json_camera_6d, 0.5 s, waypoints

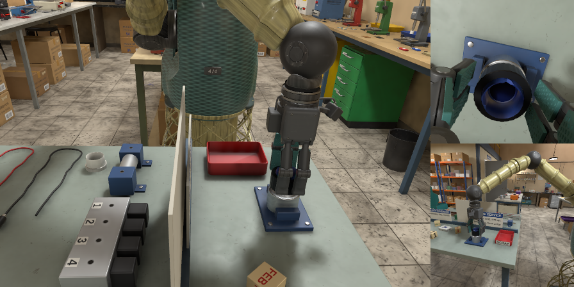R 136 59 602, -4 89 46, -3 46 -89, 70. Base. Camera 1270, 4 -88 -46
{"arm": {"position": [0.136, 0.059, 0.602], "rotation": [0.999, 0.048, -0.005, -0.026, 0.458, -0.888], "gripper": 0.070}, "base": [0.000, 0.000, 0.000]}

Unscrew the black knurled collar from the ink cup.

{"arm": {"position": [0.135, 0.060, 0.603], "rotation": [0.999, 0.048, -0.005, -0.026, 0.459, -0.888], "gripper": 0.051}, "base": [0.000, 0.000, 0.000]}
